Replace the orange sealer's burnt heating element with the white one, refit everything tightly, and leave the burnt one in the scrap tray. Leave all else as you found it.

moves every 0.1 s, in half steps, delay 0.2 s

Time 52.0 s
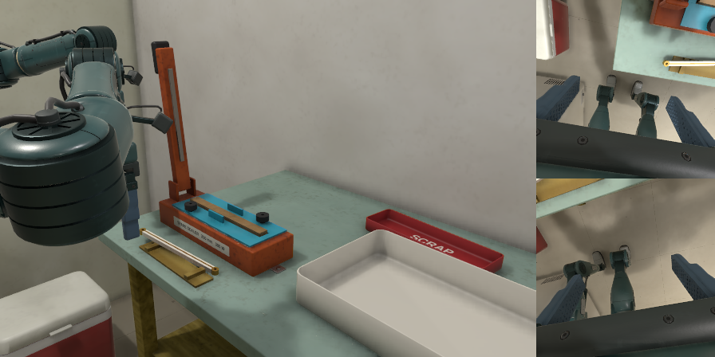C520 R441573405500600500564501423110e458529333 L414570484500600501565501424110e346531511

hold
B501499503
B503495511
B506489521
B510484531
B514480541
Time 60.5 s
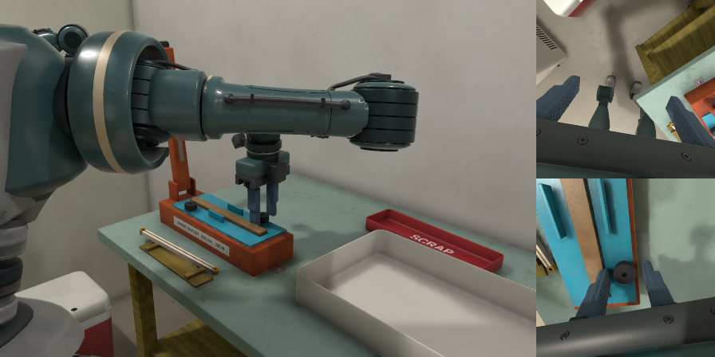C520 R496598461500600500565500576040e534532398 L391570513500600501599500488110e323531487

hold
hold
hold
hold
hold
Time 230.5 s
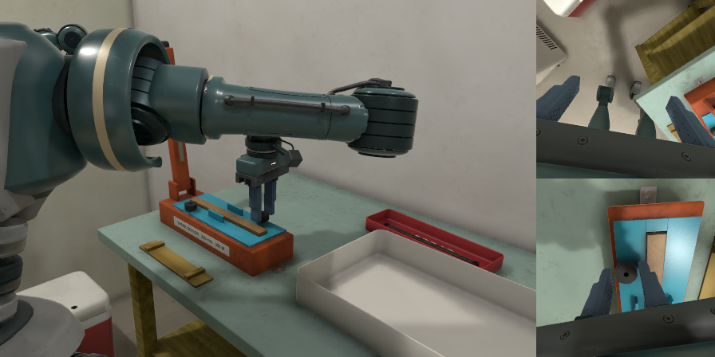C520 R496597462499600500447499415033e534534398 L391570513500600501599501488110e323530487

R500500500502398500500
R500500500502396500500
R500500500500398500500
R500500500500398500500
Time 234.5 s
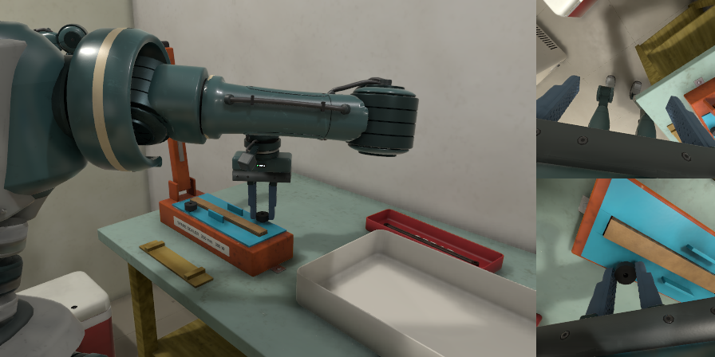C520 R495597461500600500402500520025e534533397 L391570513500600501599500488110e323530487

R500500502500602500500
R502500502500602500500
R502500502500602500500
R502498502498604500500
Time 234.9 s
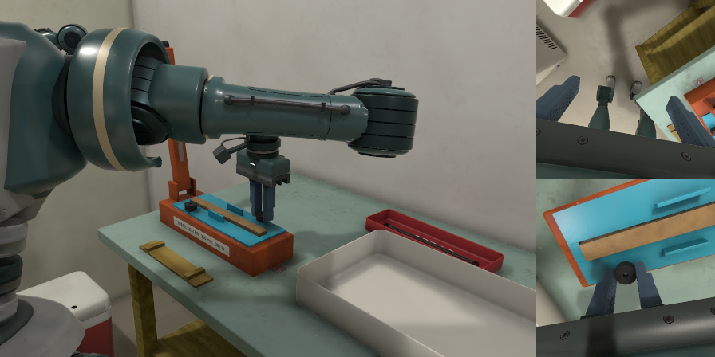C520 R495597461499600500444500583025e534533397 L391570513500600501599500488110e323530487

R502498502498602500500
R502498502498600498500
R502498500498602498500
R502498500498578498500
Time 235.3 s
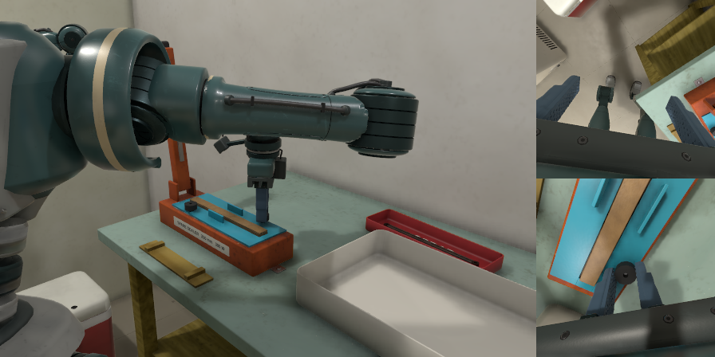C520 R495597461499600500519501598025e534534397 L391570513500600501599501488110e323530487

R502498500498536498500
R502498500498510498500
hold
hold
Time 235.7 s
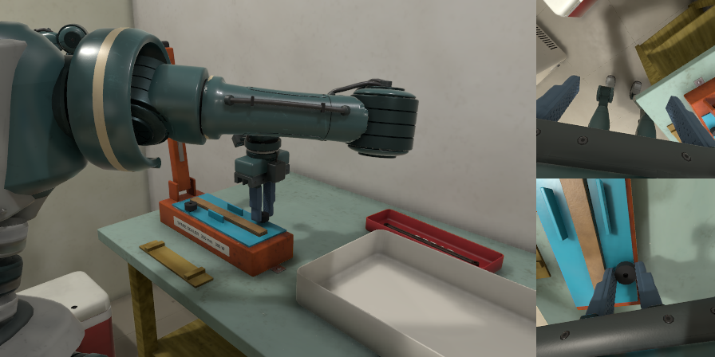C520 R495597462499600500567501574025e534534397 L391570513500600501599500488110e323530487

R502498500498500500510
R502498500498500500508
hold
hold
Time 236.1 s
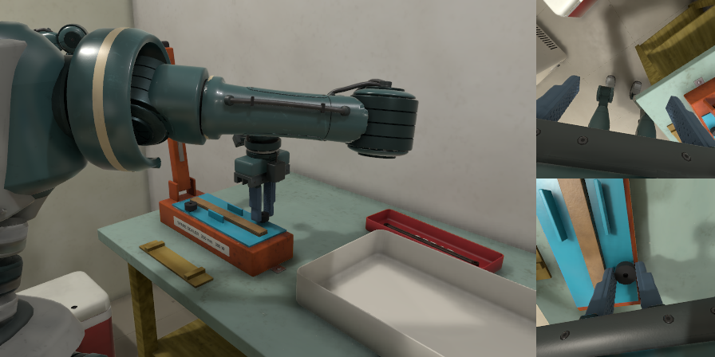C520 R496597462499600500568501573030e534534397 L391570513500600501599500488110e323530487

R498502500500476500500
R498502500500436500500
R500500498500408500500
R500500498500398500500
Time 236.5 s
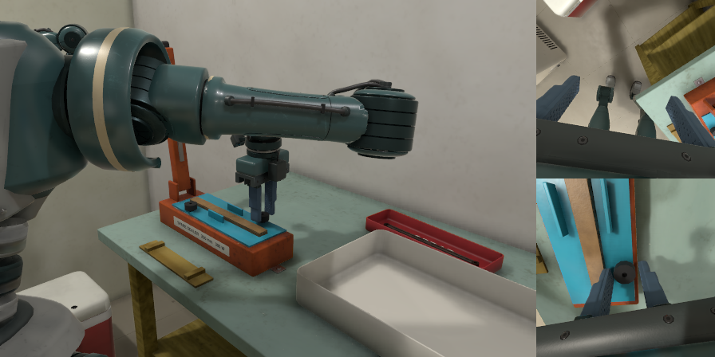C520 R496597462499600499563501578033e534534398 L391570513500600501599500488110e323530487

R500500500500396502500
R500500500500398502500
R500500500502398500500
R500500500502398500500
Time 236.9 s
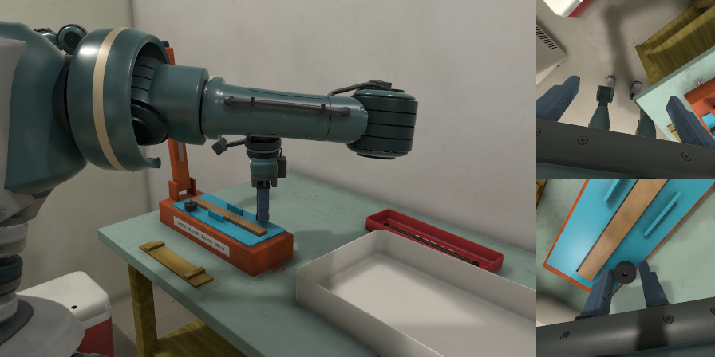C520 R496597462499600499484501599033e534534398 L391570513500600501599500488110e323530487

R500500500500396500500
R500500500500398500500
R500500500500398502500
R500500500500398502500
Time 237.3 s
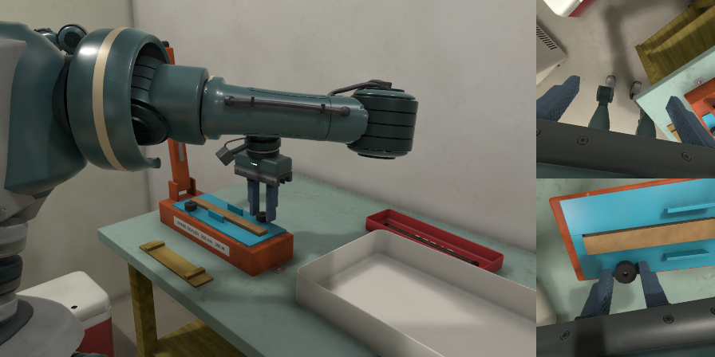C520 R495597462499600499419500559033e534534397 L391570513500600501599500488110e323530487

R500500500500398500500
R500500500500400500500
R500500500502400502500
R500500500502396502500
